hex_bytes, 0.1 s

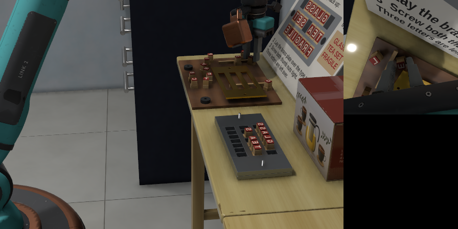R 224 570 1467, 0 100 0, 73 0 -69, 24. Camera 606, -1 46 89, 100 2 0

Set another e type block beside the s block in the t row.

800800800800800800FFF
